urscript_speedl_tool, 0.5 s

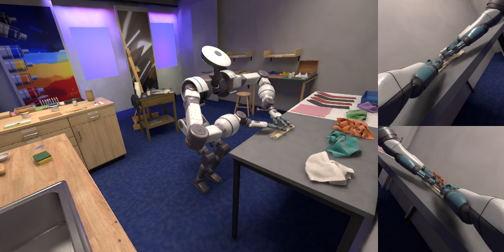R 520 643 1130, 41 90 -12, 85 -43 -30, 34, tips 72 128 92, 37 176 122, 6 190 126. L 658 645 1245, 7 91 -42, -16 42 89, 36, tips 75 -127 92, 38 -177 120, 6 -189 125. Base. Camera 1407, -3 41 91, 100 8 0

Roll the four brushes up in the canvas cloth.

speedl(in_tool([-0.003, -0.013, 0.032, 0.00, 0.00, 0.00]), a=5) # right
rq_move(181) # right
set_thumb([0.000, 0.000, 0.000]) # right
set_index([0.000, 0.000, 0.000]) # right
set_middle([0.000, 0.000, 0.000]) # right
speedl(in_tool([-0.001, 0.010, 0.030, 0.00, 0.00, 0.00]), a=5) # left
rq_move(180) # left
set_thumb([-0.006, -0.002, 0.000]) # left
set_index([0.000, 0.000, 0.000]) # left
set_middle([0.000, 0.000, 0.000]) # left
set_base([0.000, 0.000, 0.000])
